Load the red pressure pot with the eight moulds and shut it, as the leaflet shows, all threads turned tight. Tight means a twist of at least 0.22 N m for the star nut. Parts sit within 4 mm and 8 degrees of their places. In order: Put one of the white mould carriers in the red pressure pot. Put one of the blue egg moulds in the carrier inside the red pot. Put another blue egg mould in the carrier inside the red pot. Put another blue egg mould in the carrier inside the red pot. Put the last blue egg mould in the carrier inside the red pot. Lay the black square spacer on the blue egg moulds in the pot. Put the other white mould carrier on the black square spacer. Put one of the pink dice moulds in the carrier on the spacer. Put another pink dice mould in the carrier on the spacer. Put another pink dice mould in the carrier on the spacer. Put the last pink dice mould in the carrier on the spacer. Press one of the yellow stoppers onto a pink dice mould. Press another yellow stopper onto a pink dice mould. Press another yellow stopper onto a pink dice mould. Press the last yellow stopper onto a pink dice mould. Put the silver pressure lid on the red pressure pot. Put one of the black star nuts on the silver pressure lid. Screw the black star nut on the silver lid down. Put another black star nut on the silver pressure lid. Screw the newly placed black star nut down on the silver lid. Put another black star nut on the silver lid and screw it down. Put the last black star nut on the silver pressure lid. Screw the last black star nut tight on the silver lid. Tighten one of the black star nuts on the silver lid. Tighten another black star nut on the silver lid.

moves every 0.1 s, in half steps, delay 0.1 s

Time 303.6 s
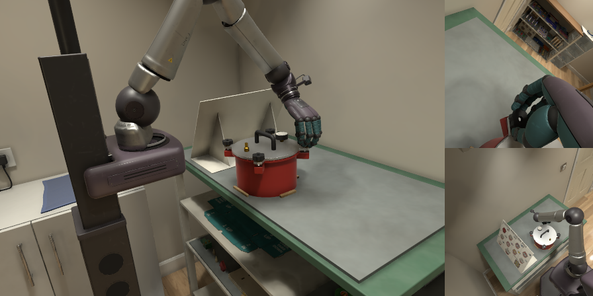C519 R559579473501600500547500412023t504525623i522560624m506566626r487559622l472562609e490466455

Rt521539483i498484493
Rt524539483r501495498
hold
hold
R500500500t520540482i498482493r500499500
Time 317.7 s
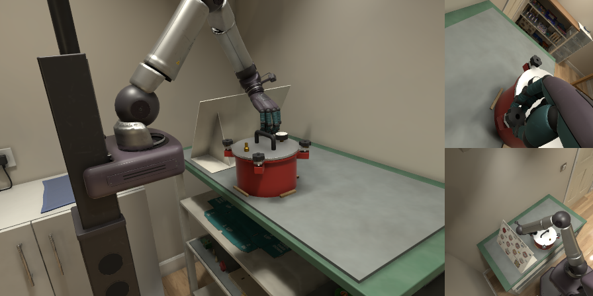C519 R536579511500600499551499414019t505528623i524562626m504562626r487553621l472555609e491470473

R497478497500494500500t505489500i500513499m500512499r500516500l499518500
R492454497500488500500t509479500i500523498m499523498r500527500l499524501
R475424494500478500500t510483501i498517499m499517499r500523500l499520501
R451402490500470500500t505493501i498508500m499508500l502510499
R424386487500464500500t502502500i498500500r500505500l502506499
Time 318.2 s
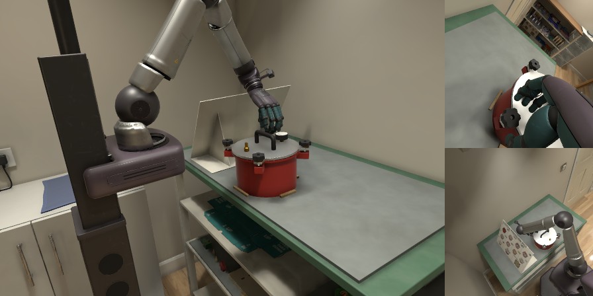C519 R535573511500600500556500417061t513508624i523584625m504584625r487579622l471580610e487466470

R402380484500460500500t500504500i499498500m500498500
R392392483500458500500
R386410483500458500500l500501500
R392440483499460502500
R404468485499466502500t501500500
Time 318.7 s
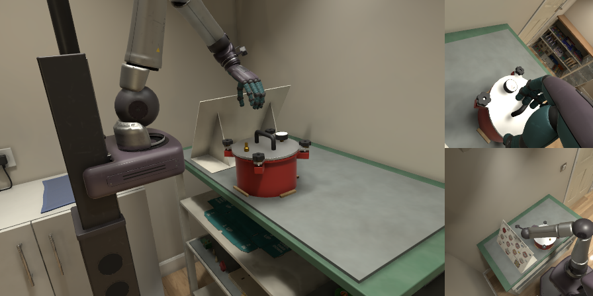C519 R517552508501600500576500435058t514510624i521583625m504583625r487584622l473586609e460452457

R430490487499476502500
R461498491
hold
R497500497500498500500
R501500498
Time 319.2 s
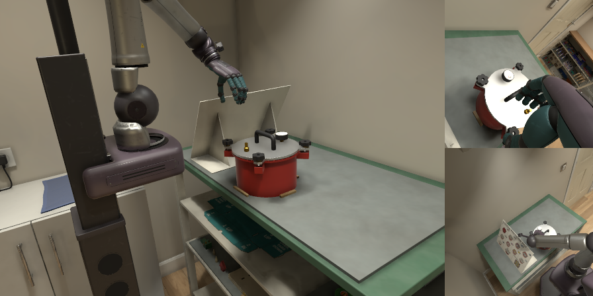C519 R504548506500600500585500448058t515510624i521583625m504583625r487584622l473586609e442450452

hold
hold
hold
hold
hold
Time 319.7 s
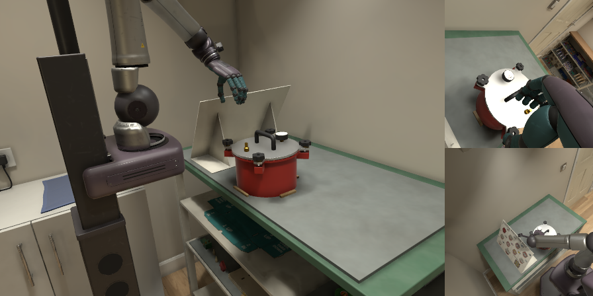C519 R504548507500600500585500448058t515510624i521583625m504583625r487584622l473586609e442450452

hold
hold
hold
hold
hold
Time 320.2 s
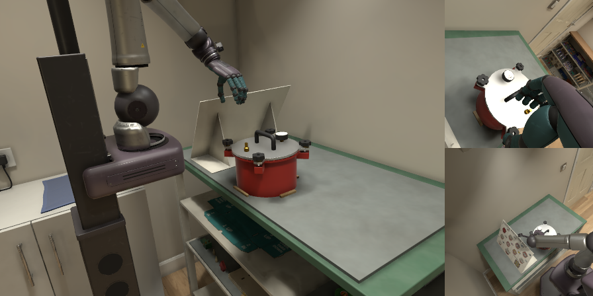C519 R504548507500600500585500448058t515510624i521583625m504583625r487584622l473586609e442450452

done
